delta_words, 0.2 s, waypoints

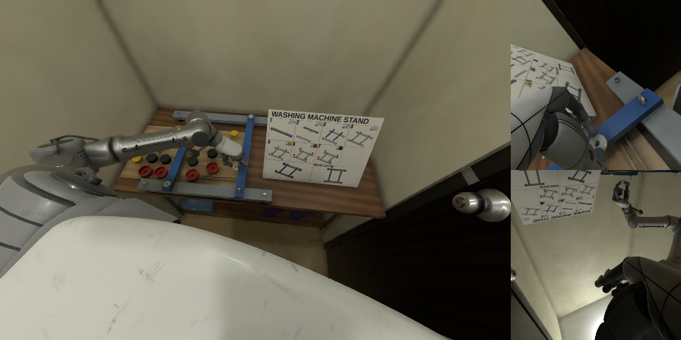R 281 526 -151, 49 -82 28, -60 -9 80, 104, tips 9 -10 133, 25 112 135, 7 113 135, -11 113 131. L -86 633 409, 0 100 1, -99 0 17, 8, tips 17 -35 122, 18 -70 123, 7 -48 69, -11 -45 62. Base. Camera 718, 0 85 53, 100 0 0

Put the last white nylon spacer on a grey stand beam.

R right 0 tipaway 0t500500500i500500500m500500500r500500500 L right 13 up 5 near 27 cw 11 close 8t500495498i501505498m500500500r500500500 B500500500
